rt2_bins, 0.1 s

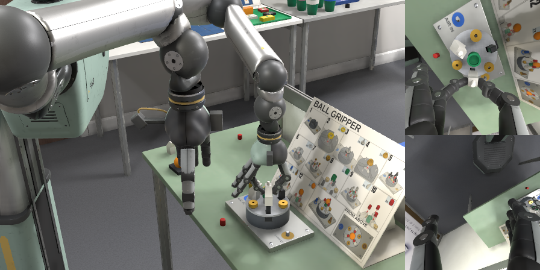R 361 -303 396, 0 0 -100, 0 100 0, 126, tips 0 -75 145, 23 74 147, 0 74 147, -23 74 147. L 522 68 129, 0 0 -100, 100 -2 0, 13, tips 0 17 144, 23 -87 141, 0 -14 146, -23 -86 142. Base. Camera 440 -1092 897, -6 88 -46, 100 5 -4

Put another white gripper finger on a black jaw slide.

0 128 128 128 128 128 128 0 128 128 128 128 128 128 128 128 128 128 128 128 128 128 126 128 128 128 254 128 128 128 128 128 128 128 128 128 128 128 128 128 128 128
